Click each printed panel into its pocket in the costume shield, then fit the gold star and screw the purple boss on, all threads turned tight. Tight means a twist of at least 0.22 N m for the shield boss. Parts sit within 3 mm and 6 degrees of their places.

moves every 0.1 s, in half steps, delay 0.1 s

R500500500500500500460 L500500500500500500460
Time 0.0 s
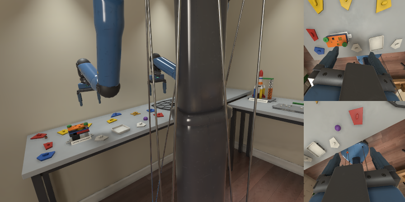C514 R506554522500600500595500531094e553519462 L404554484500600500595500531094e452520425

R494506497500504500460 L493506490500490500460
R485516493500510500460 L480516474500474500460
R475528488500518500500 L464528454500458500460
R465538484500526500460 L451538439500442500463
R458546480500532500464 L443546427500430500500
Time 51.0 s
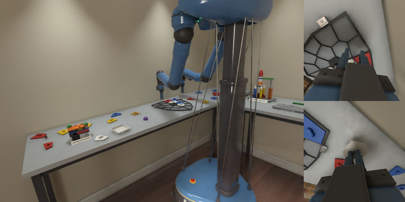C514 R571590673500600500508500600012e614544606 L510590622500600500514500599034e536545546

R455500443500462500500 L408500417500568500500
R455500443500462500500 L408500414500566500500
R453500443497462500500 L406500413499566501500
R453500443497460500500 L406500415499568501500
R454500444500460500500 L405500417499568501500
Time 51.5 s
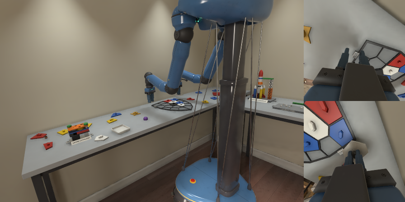C514 R558590657500600500472500596012e611546599 L485590598500600501571499571034e530548534

R454500444500462500500 L405500417499566501500
R454500444500462500500 L406500415499566501500
R454498444500462500500 L406500415499568501500
R454498444499462501500 L405500417499568501500
R454500444499462501500 L403500415499568501500
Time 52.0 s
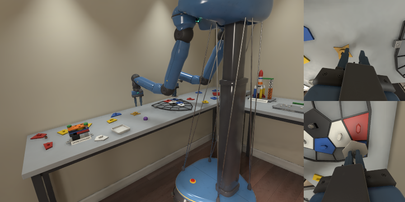C514 R544590640500600500435500576012e607546593 L456590572501600500600499508034e521547528

R453500443500462500500 L405500414500568503500
R453498443500460500500 L406498415500566503500
R454498444499460501500 L405498417499566501500
R454500444499462501500 L405500417499568501500
R455502446500464500500 L409500418500566500500
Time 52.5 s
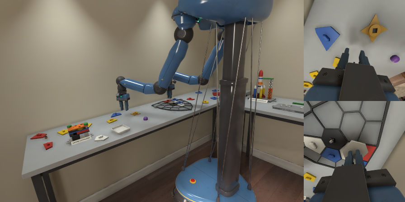C514 R532590626500600500414500550012e601545589 L433590551500600500588500453034e505541523

R462508453500468500500 L422504431500556500500
R471516464500476500500 L438512448500542503500
R483526477499484501500 L461522466500528503500
R490528487499490501500 L478526480499518501500
R497522494 L490522493
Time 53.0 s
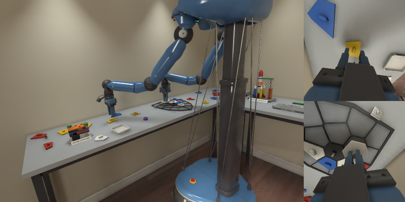C514 R524595615500600500404500528012e598544587 L416594535501600500561500421034e494534520

R500514500 L497514500
hold
L500500500
hold
R500500500
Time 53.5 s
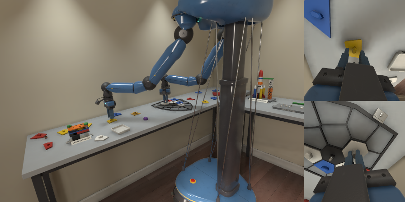C514 R523598615500600500404500527012e598544586 L415597535500600500560500420034e494534520

hold
R500500500
R500504500 L500502500
R501508499 L500504500
R501512499
R500514500 L501502501
R500520500 L501504501
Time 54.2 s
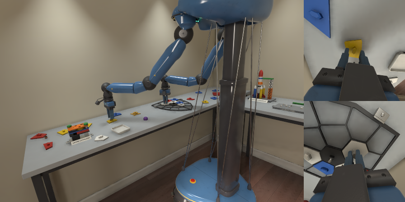C514 R523600615500600500404500528012e598544586 L415598535500600500560500420034e493534520

R501526499
R501534499 L499504501
R500538500 L496506501
L494508503
R501534499 L494510503
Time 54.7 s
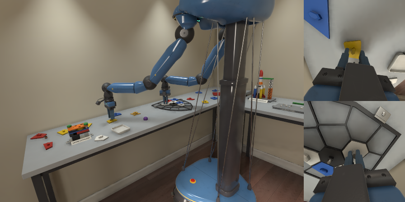C514 R523600615500600500404500528012e597543587 L416598535500600500560500420034e493533520

R501518499 L496514504
R501504499 L496518504
R500500500 L497514503
R500496500 L500506500
hold
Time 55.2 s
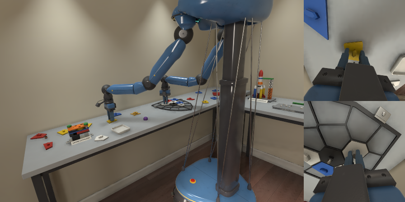C514 R523600615500600500404500528012e598544586 L415602535500600500560500420034e493534520

hold
hold
R500500500
hold
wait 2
R500500500500500500522 L500500500500500500466
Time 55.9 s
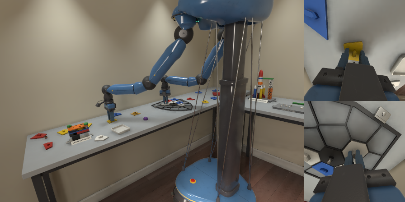C514 R523600615500600500404500528012e598544586 L415602535500600500560500420034e493533520

hold
L500500500
hold
hold
hold
R501498499 L500498500
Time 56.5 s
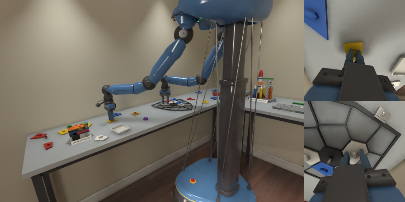C514 R523600615500600500404500528034e598544586 L415602535500600500560500420012e493533520

R501480499 L500482500
R503462500500502500500 L504462501
R514454514500514500500 L523454509500498500500
R531458529500532500500 L545456517500496500500
R548476546500552500500 L572468531500492500500
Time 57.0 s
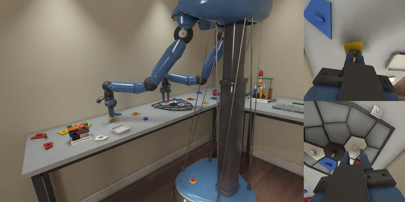C514 R527591618500600500408500539034e600544587 L420593537500600500561500421012e498537520

R562492560500568500500 L594480539501488499500
R570498569500580500500 L608492545500486497500
R576500574500586500500 L615498549499486499500
R577500576500588500500 L618500549500486500500
R578500574500588500500 L621502549501486499500
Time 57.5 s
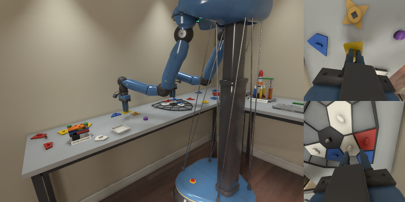C514 R546590637499600500460500592034e610548591 L449590550499600500570501429012e521549520

R578500574501588499500 L621502549500484497500
R577500576500588497500 L618502549500484497500
R577500576500588500500 L620502551501486499500
R577500576500588500500 L620502551501486499500
R577500576501588499500 L620500551500484497500
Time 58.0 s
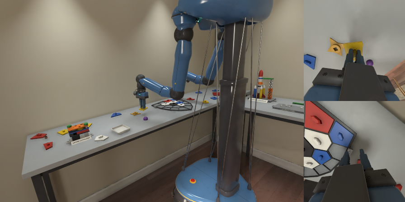C514 R567590659500600500543501590034e617548598 L481590563499600500580501440012e542554515

R577498576501588499500 L618500549500484497500
R577498576500588500500 L618502549501486499500
R577498576500588500500 L621502549501486499500
R577500576501588499500 L620502551500484497500
R577500576501588499500 L620502551500484497500
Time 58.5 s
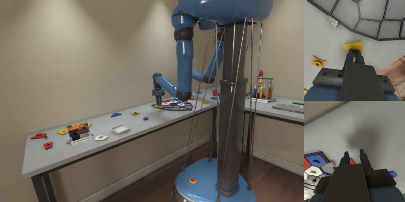C514 R589590680500600500596500527034e621545608 L514590577499600500588500452012e549554510

R577500576500588500500 L620502551501486499500
R577498576500588500500 L620502551501486499500
R577498576501588499500 L620500551500484497500
R577500576501588499500 L620500551500484497500
R577500576500588500500 L620500551501486499500
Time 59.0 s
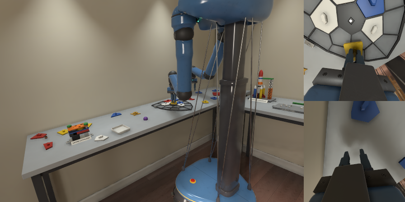C514 R610590701500600500584500445034e627537623 L546590591499600500594500465012e550554515

R576498574500586500500 L617502551501486499500
R566502564501576499500 L603508542500486497500
R553510552501560499500 L583516533500490497500
R534520534503542500500 L558524525501494499500
R520526520503524500500 L534530515500496500500
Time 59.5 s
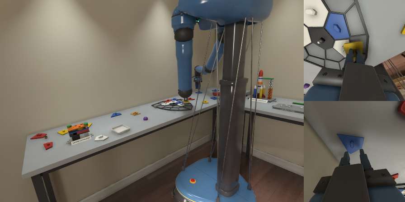C514 R627593717500600500534500406034e633525638 L571593602500600500597500475012e554553525

R507524507501510499500 L515526507
R503514503 L504516501
R500508500500500500500 L500508500
hold
hold
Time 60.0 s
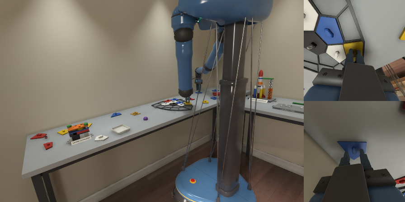C514 R628597719500600500529500404034e633522640 L573598602500600500597500476012e554553526

R503500500 L501504499
R507502501500502500500 L500508497
R504504501 L499512499
L500514500
R500502500 L500518500
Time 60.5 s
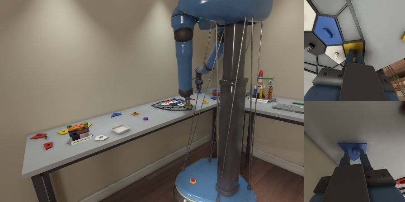C514 R629598719500600500528500404034e633522641 L573600602500600500597500476012e554553526

R500502500 L500522500
R500504500 L500528500
R500506503 L500532500
R500508503
R500510506 L500530500
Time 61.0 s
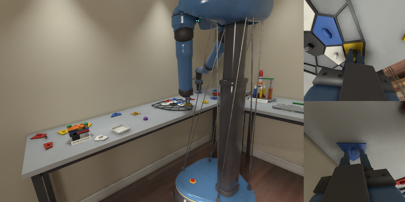C514 R629598718500600500529500404034e633521641 L573600602500600500597500476012e554552526

R500514506 L500518500
R499516504 L500504500
R499514501 L500498500
R500506500 L500496500
R501502499
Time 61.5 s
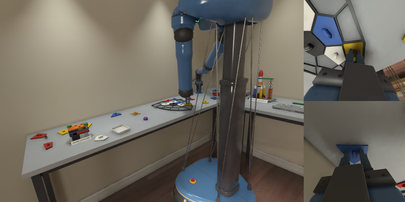C514 R629602719500600500529500404034e633520642 L573600602500600500597500476012e554553525

hold
hold
hold
L500500500
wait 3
R500500500500500500466 L500500500500500500522
hold
hold
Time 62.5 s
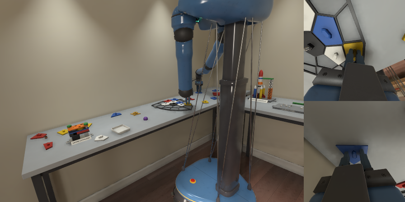C514 R629602719500600500529500404034e633520642 L573600602500600500597500476012e554553525

hold
hold
hold
R500492500 L499492499
R497474500 L499472499
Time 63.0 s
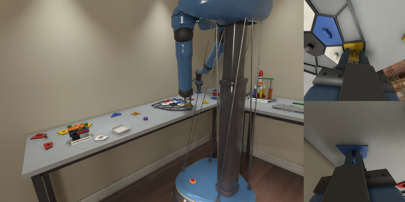C514 R629601719500600500529500404012e633520642 L573600602500600500597500476034e554553525

R496460493500494500500 L493456493500496500500
R489456477500482500500 L473454478500488500500
R482458459500470500500 L452466460500478500500
R474470439500456500500 L430482443500470500500
R467484426500444500500 L413496428500464500500
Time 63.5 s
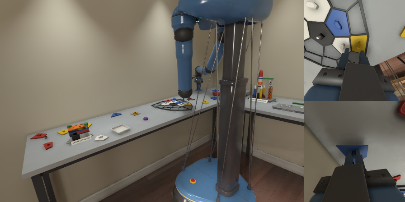C514 R626591713500600501544501410012e632532630 L565590596500600500599500488034e552554518

R463494419500436500500 L405500420500458500500
R461500415499432499500 L399500417500454500500
R463502413497432500500 L398502415499454501500
R463502413497432500500 L398502415499456501500
R463502413500432500500 L396500417499456501500
